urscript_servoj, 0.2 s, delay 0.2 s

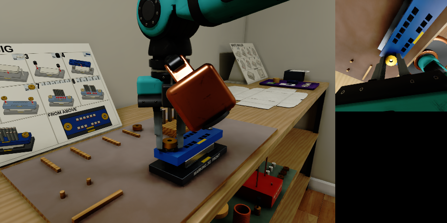R joints 5 -12 114 0 77 -139, 533 -43 84, 0 0 -100, -72 -70 0, 27. Camera 288 272 258, 60 -75 -28, -79 -62 -1
servoj([0.0902, -0.2007, 1.9860, -0.0001, 1.3506, -2.4332])
rq_move(191)

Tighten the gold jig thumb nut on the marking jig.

servoj([0.0883, -0.1999, 1.9853, -0.0037, 1.3538, -1.3885])
rq_move(254)
